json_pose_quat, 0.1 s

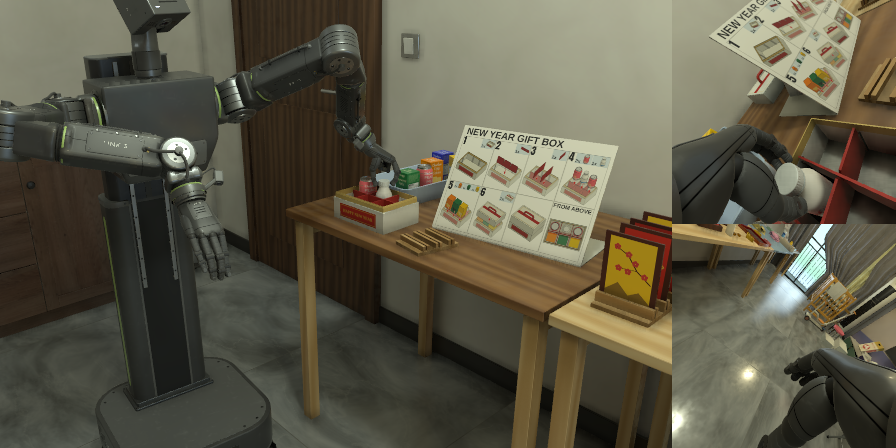R 555 -90 925, 0 0 -100, 100 0 0, 81, tips 13 -10 103, 18 89 104, 3 90 105, -11 90 102, -24 88 86. L 199 600 866, 1 -1 -100, -41 -91 1, 38, tips 12 -13 105, 20 -64 106, 5 -64 106, -9 -35 49, -19 -35 44. Base. Camera 1550 -499 1386, -77 53 -35, 57 82 -2
{"right": {"position": [0.555, -0.090, 0.925], "rotation": [0.001, -0.708, -0.707, 0.001], "gripper": 0.081, "thumb": [0.013, -0.010, 0.103], "index": [0.018, 0.089, 0.104], "middle": [0.003, 0.090, 0.105], "ring": [-0.011, 0.090, 0.102], "little": [-0.024, 0.088, 0.086]}, "left": {"position": [0.199, 0.600, 0.866], "rotation": [0.006, 0.978, -0.210, 0.009], "gripper": 0.038, "thumb": [0.012, -0.013, 0.105], "index": [0.020, -0.064, 0.106], "middle": [0.005, -0.064, 0.106], "ring": [-0.009, -0.035, 0.049], "little": [-0.019, -0.035, 0.044]}, "base": [0.000, 0.000, 0.000]}

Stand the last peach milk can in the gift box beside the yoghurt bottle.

{"right": {"position": [0.556, -0.090, 0.925]}, "left": {"position": [0.199, 0.600, 0.870], "rotation": [0.006, 0.977, -0.215, 0.008], "gripper": 0.041, "thumb": [0.013, -0.012, 0.105], "index": [0.020, -0.066, 0.106], "middle": [0.005, -0.065, 0.106], "ring": [-0.009, -0.034, 0.055], "little": [-0.018, -0.034, 0.048]}}
